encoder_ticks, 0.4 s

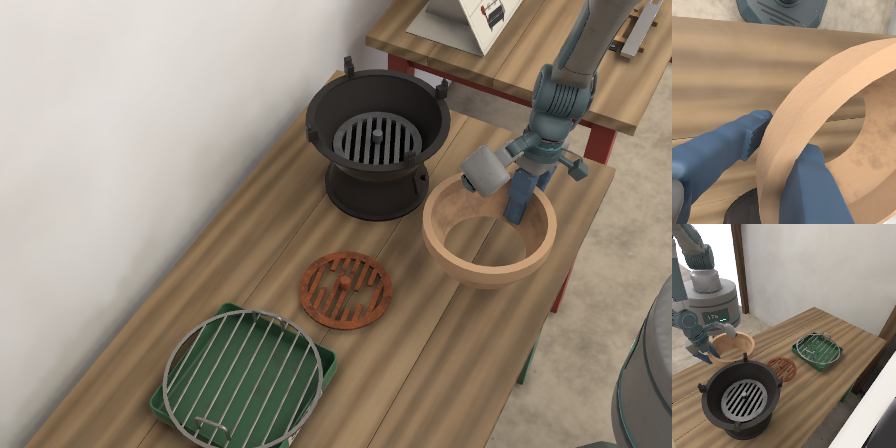R joints 16 47 120 40 23 -54, 464 -57 80, -1 26 -96, 1 96 26, 15. Torso joints 285. Camera -1 787 1218, 46 -42 -78, -70 -72 -3
2227,2587,3408,2509,2307,1430,15,285

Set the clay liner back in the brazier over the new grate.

2234,2428,3429,2378,2433,1576,0,285
